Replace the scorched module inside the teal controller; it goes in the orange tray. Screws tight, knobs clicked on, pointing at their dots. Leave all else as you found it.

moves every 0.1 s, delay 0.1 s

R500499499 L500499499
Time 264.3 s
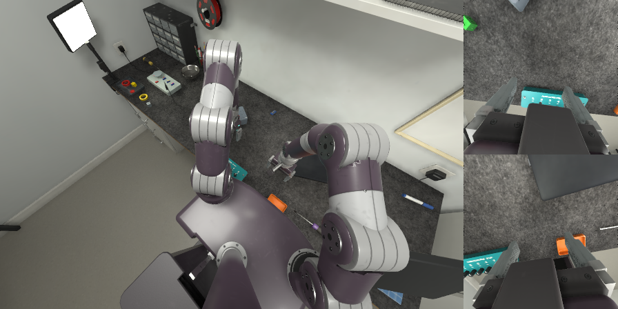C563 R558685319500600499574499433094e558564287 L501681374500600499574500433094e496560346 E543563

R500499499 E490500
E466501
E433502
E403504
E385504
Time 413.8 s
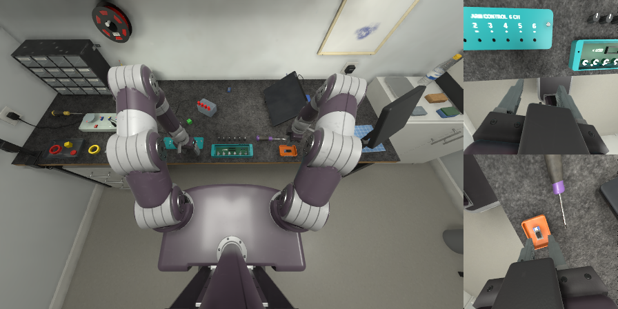C564 R580692363500600500518500598030e569574330 L446691345508600501599493486068e443566328 E500564

R484499510500514500505 L486500494499488506500
R476498516500521501500 L491501495500492504500
R465498523501529501505 L497501497500497502500
R460499526501533500500
R459499527500534501505
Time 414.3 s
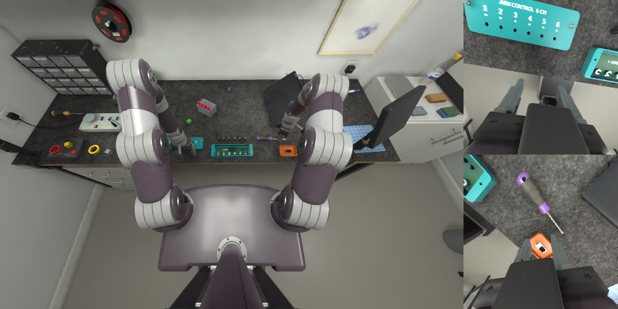C564 R566692372500600500557500582040e558577334 L441691343500600500600500501068e443565330 E500564

R460500526500533501500 L500499499
R460499526501534501505
R460499527501535501500
R460499527501534501505
R460499527501534501500
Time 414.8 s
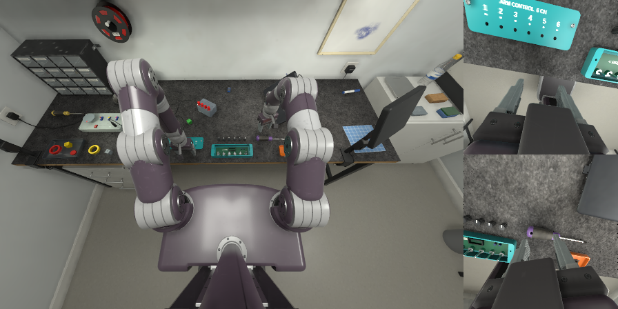C564 R544692388501600500596500530055e545585339 L441691343500600500600500501068e443565330 E500564

R461499526501533501500
R473499517501522501500
R491499506500508501500
hold
hold
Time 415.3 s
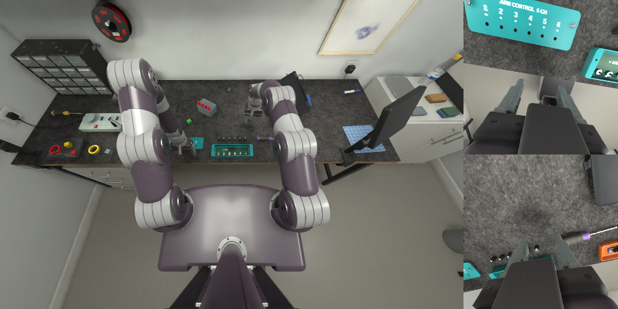C564 R530692397500600499600500490055e539593341 L441691343500600500600500501068e443565330 E500564

R501500498501500500500
hold
R500499499
L501499500
hold
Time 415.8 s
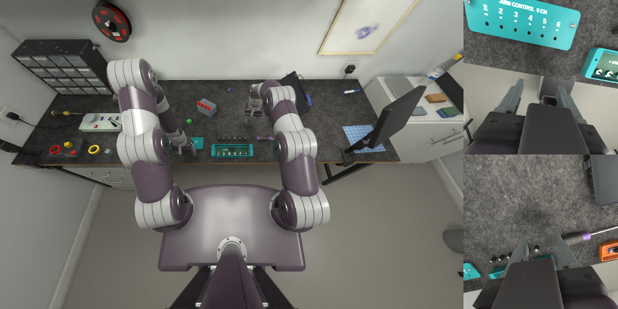C564 R530692396500600500600500490055e539593341 L441691343500600500600500501068e443565330 E500564

hold
R500499499
B503501500
B511504500
B520507500
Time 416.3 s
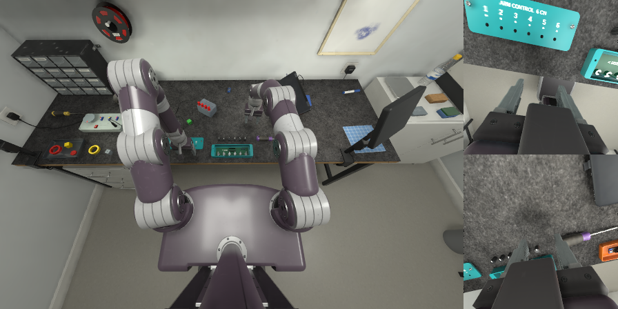C564 R530691397500600500600500490055e538593343 L441691344500600501600500501068e442565332 E500564

B528510500
B536512500
L500500500 B544515501
B549517501
B553518500
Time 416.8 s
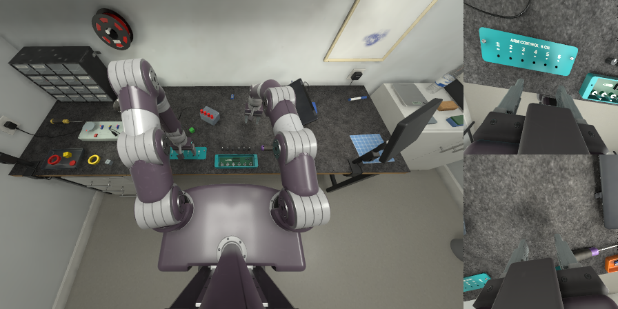C564 R530692397500600500600500490055e538593341 L442691344500600500600500501068e443565330 E500564

B557520500
B560521501
B561521501
B560521500
B559520500
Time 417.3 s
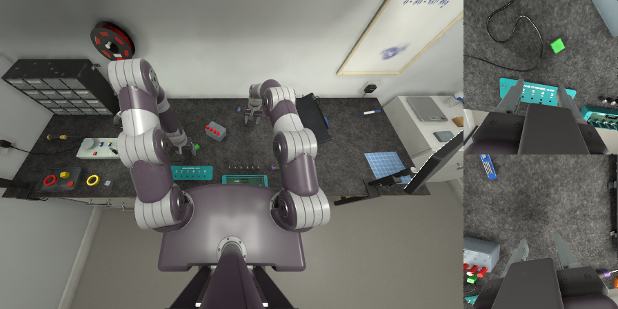C564 R530692396500600500600500490055e539593341 L442691343500600500600500501068e443565330 E500564

B556519501
B551518501
B546516500
B540514500
B532511500
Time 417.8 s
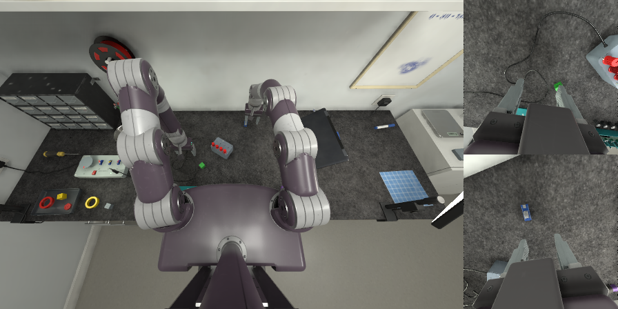C564 R530692396500600500600500490055e539592340 L442691342500600500600500501068e444565329 E500564

B524508500
B515505500
B507502500
hold
hold
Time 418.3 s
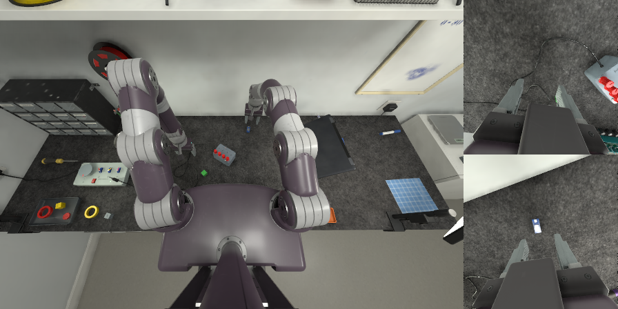C564 R530692396500600500600500490055e539592340 L442691342500600500600500501068e443565329 E500564

hold
hold
R495513501500499500500
R491523502500498500500
R493516501
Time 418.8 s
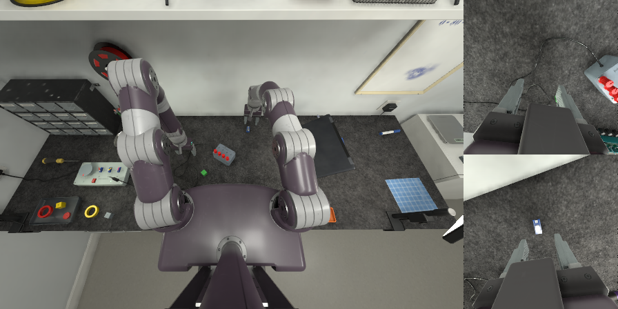C564 R528697397500600500600500492055e537598342 L442691343500600500600500501068e443565330 E500564

hold
R500500499
hold
hold
hold
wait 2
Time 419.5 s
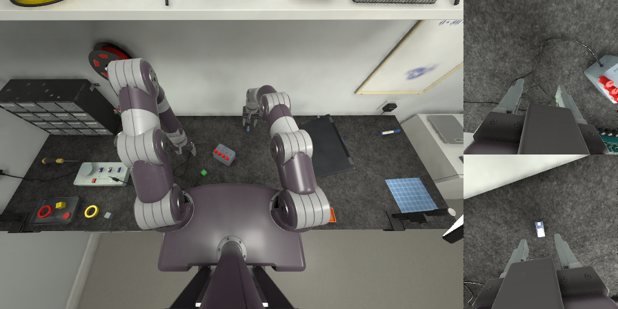C564 R527699397500600500600500492055e537599342 L442691343500600500600500501068e443565330 E500564

hold
R501499498
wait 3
R500513500500501501477
R500527500500502501475
R501528500500502500500
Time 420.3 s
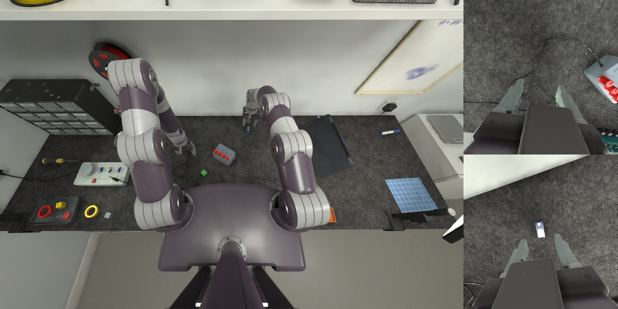C564 R528703397499600499600500491031e537605343 L442691343500600500600500501068e443565330 E500564

R501522500
R500513499
R500506499
R500502499
hold
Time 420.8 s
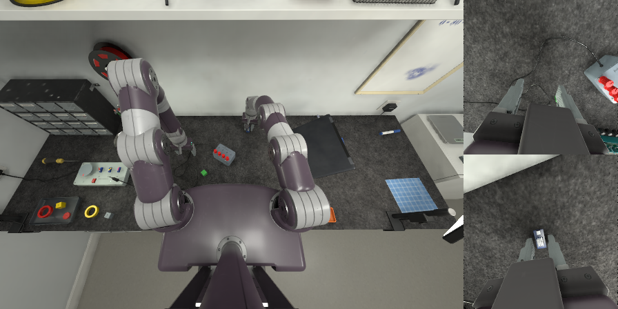C564 R528712398500600499599500490030e537613343 L442691343500600500600500501068e443565330 E500564

hold
R501499499500500500470
hold
R500499499
hold
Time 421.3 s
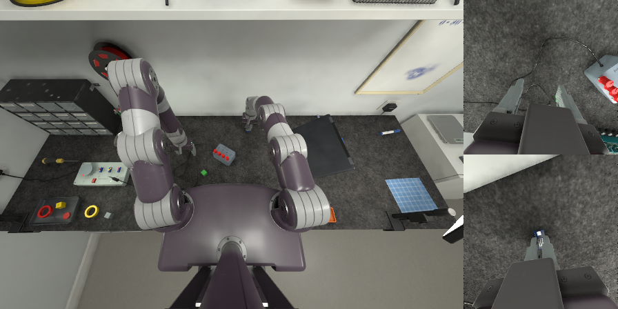C564 R528712398500600499599500490011e537613343 L442691343500600500600500501068e443565330 E500564

R500497499
R501487499
R501479499
R500483498
R500493498500500500500
hold
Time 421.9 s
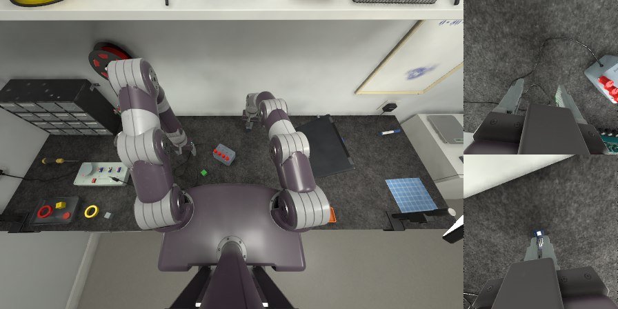C564 R528706398500600500599500490011e537606343 L442691343500600500600500501068e443565330 E500564

hold
hold
hold
R501483498
R501468499
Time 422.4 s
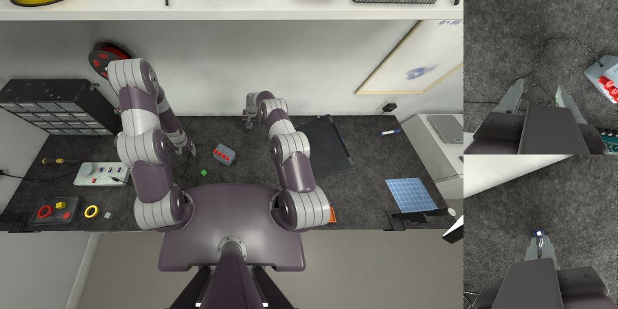C564 R528703397500600500599500490011e537603342 L442691343500600500600500501068e443565330 E500564

R500462499
R500465498
R501478498
hold
hold
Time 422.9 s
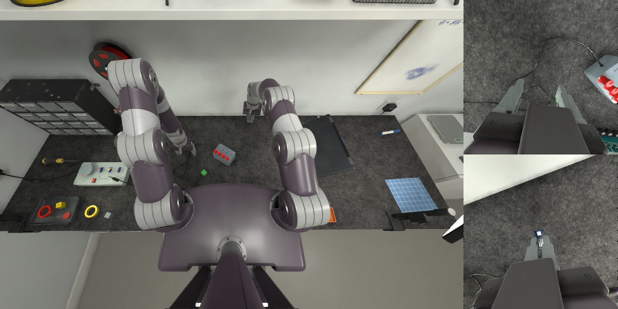C564 R528690398500600500599500490011e537592341 L442691343500600500600500501068e443565330 E500564

hold
hold
B495498500
R500499499 B486495500
B477492500
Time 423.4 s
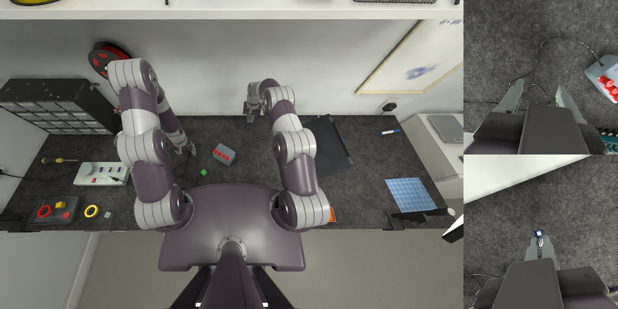C564 R528690396500600499599500490011e538592339 L442692342500600500600500501068e444565328 E500564

B468488499
B459485499
B452483499
B447481499
B442479499
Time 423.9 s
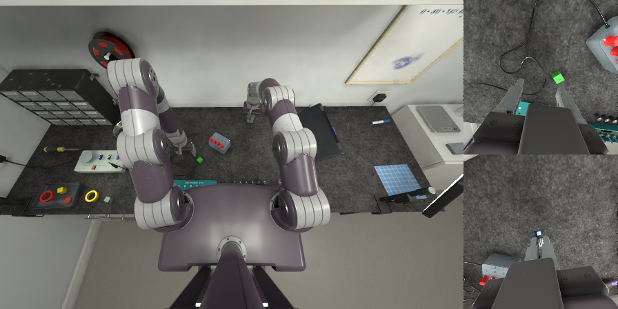C564 R528690397500600500599500490011e537592340 L442691342500600500600500501068e443565329 E500564

B439478499
B438477499
B438477499
B440478499
R500499500 B443479499
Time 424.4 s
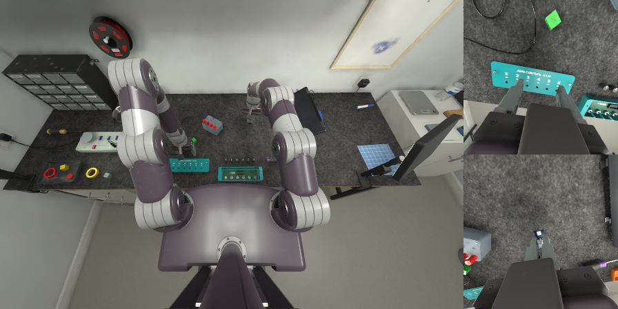C564 R528690398500600500599500490011e537593341 L442691343500600500600500501068e443565330 E500564

B448481500
B454484500
B462487499
B470489499
B479492500
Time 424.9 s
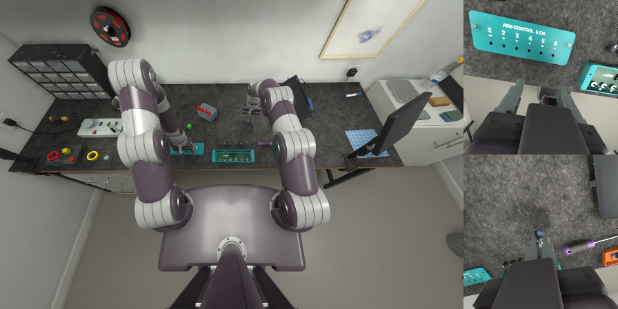C564 R527690398500600500599500490011e537593342 L442691344500600500600500501068e443565331 E500564

B489496500
hold
hold
hold
hold
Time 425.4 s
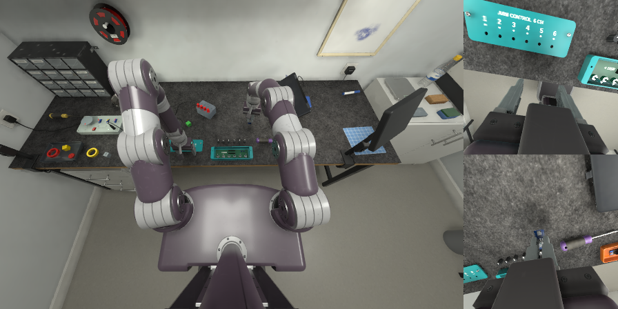C564 R528690397500600499599500490011e538593340 L442692343500600500600500501068e443565329 E500564

hold
hold
hold
hold
R492499486500484500500
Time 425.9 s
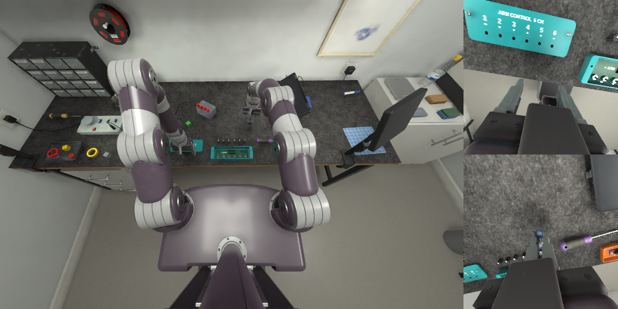C564 R528690398500600500599500490011e537593341 L442691343500600500600500501068e443565330 E500564

R483499472500468500500
R479498467500464500500
R480498468500463500500
R481499469500463500500
R480500468499464499500
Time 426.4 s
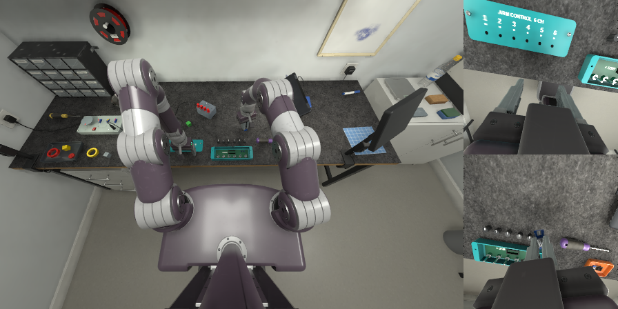C564 R517690382500600501584500554011e531581335 L442691343500600500600500501068e443565330 E500564

R480500468499464499500
R480499468500463500500
R480499468500463500500
R481500469499464500500
R481505470499465500500
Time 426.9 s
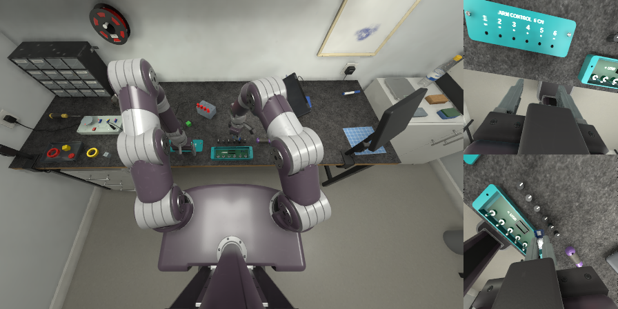C564 R506690364500600500529500596011e522575328 L442691343500600500600500501068e443565330 E500564

R483512472500468500500
R489522482500479500500
R496529493500492501500
R500520498500498501500
hold
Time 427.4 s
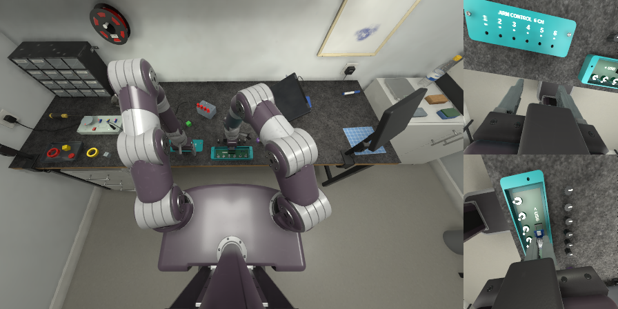C564 R501701356500600500496500600011e517581327 L442691343500600500600500501068e443565330 E500564

hold
hold
hold
R500500500
hold
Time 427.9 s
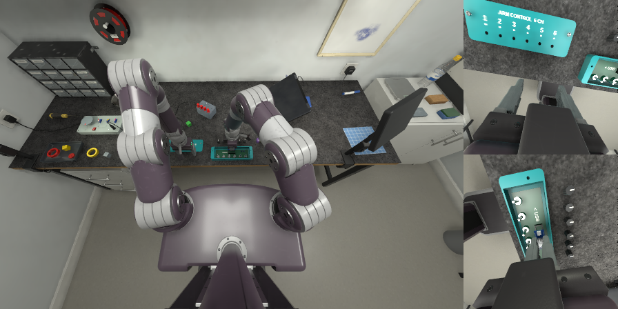C564 R501701356500600500496500600011e517582327 L442691343500600500600500501068e443565330 E500564

R501499499
hold
hold
R501505499500500499500
R502512498
R502514497500501498500
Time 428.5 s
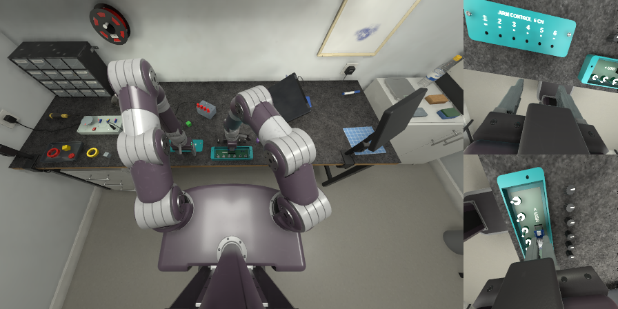C564 R502704356501600500496501600011e516584328 L442691343500600500600500501068e443565330 E500564

R501513498
R501510498
R501507499501500500500
R501504499
hold
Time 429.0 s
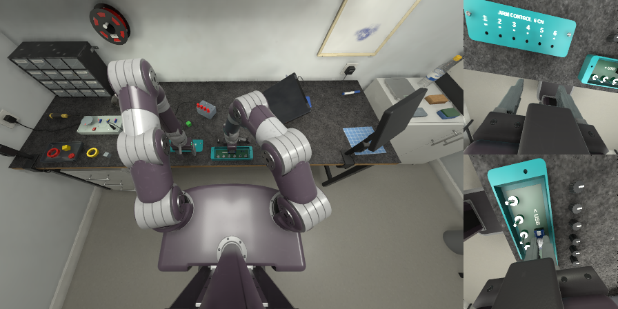C564 R502708356503600500497500600011e515588329 L442691343500600500600500501068e443565330 E500564

hold
R500502499
R499502499
R498502499
R497502499
R497503499 L500499499
